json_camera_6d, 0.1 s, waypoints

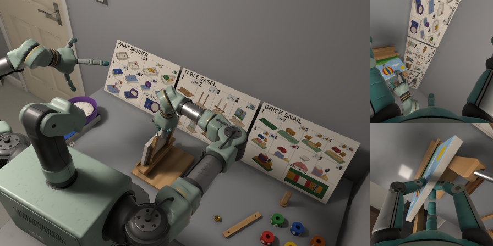R -87 38 1263, -15 52 84, 80 56 -20, 9, tips 0 -19 146, 6 6 143, -7 6 143. L -378 -225 1179, 46 -2 89, -40 -90 18, 142, tips 0 109 127, 95 -55 129, -94 -54 130. Camera 1129, 7 -71 -70
{"right": {"position": [-0.087, 0.038, 1.263], "rotation": [0.577, -0.645, 0.501, 0.803, 0.561, -0.202], "gripper": 0.009, "thumb": [0.000, -0.019, 0.146], "index": [0.006, 0.006, 0.143], "middle": [-0.007, 0.006, 0.143]}, "left": {"position": [-0.378, -0.225, 1.179], "rotation": [-0.791, 0.444, 0.422, -0.404, -0.896, 0.185], "gripper": 0.142, "thumb": [0.000, 0.109, 0.127], "index": [0.095, -0.055, 0.129], "middle": [-0.094, -0.054, 0.130]}}

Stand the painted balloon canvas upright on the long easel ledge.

{"right": {"position": [-0.087, 0.039, 1.263], "rotation": [0.577, -0.644, 0.503, 0.802, 0.563, -0.198], "gripper": 0.000, "thumb": [0.000, -0.008, 0.141], "index": [0.004, 0.001, 0.141], "middle": [-0.005, 0.001, 0.141]}, "left": {"position": [-0.377, -0.226, 1.178], "rotation": [-0.790, 0.444, 0.422, -0.398, -0.896, 0.197], "gripper": 0.142, "thumb": [0.000, 0.108, 0.127], "index": [0.095, -0.055, 0.128], "middle": [-0.096, -0.055, 0.129]}}
